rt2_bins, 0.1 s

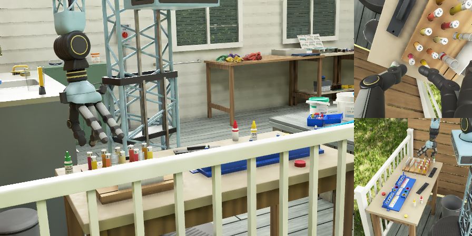R 297 -527 119, 10 2 -100, 99 10 10, 25, tips 0 -26 176, 30 122 159, 0 23 178, -30 124 157. Camera 1372 -1140 432, -72 66 -21, 68 73 -5

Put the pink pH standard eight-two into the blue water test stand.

0 128 128 128 128 128 128 213 128 128 128 128 128 128 128 128 128 128 128 128
